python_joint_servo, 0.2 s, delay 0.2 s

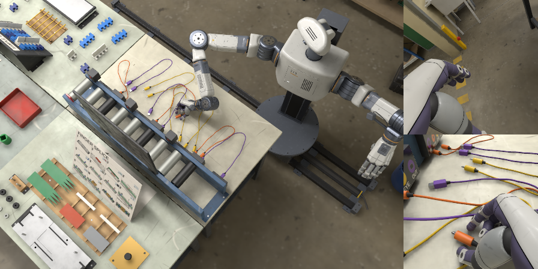R joints 98 68 -117 113 -138 98 -5, 518 -480 14, 56 -23 -80, -39 -92 0, 16, tips 16 25 124, 16 69 126, 6 43 74, -10 40 66, -21 39 59. L joints 129 66 -72 92 91 -110 26, 450 399 417, 0 0 -100, -100 0 0, 96, tips 15 12 123, 21 -106 124, 4 -106 125, -13 -107 122, -28 -104 102. Torso joints 575. Base. Camera 1171 133 1880, -31 -22 -93, -52 85 -3
right.servo_j([1.718, 1.192, -2.051, 1.978, -2.406, 1.714, -0.085])
right.gripper.move(0.016)
right.move_thumb(0.016, 0.025, 0.124)
right.move_index(0.016, 0.069, 0.126)
right.move_middle(0.006, 0.043, 0.074)
right.move_ring(-0.010, 0.040, 0.066)
right.move_little(-0.021, 0.039, 0.059)
left.servo_j([2.244, 1.152, -1.253, 1.600, 1.593, -1.914, 0.455])
left.gripper.move(0.096)
left.move_thumb(0.015, 0.012, 0.123)
left.move_index(0.021, -0.106, 0.124)
left.move_middle(0.004, -0.106, 0.125)
left.move_ring(-0.013, -0.107, 0.122)
left.move_little(-0.028, -0.104, 0.102)
torso.move(0.575)
base.move(0.000, 0.000, 0.000)

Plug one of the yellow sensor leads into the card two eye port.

right.servo_j([1.716, 1.193, -2.052, 1.977, -2.406, 1.710, -0.086])
right.gripper.move(0.011)
right.move_thumb(0.015, 0.029, 0.125)
right.move_index(0.015, 0.064, 0.126)
right.move_middle(0.006, 0.043, 0.075)
left.servo_j([2.244, 1.150, -1.253, 1.599, 1.592, -1.914, 0.455])
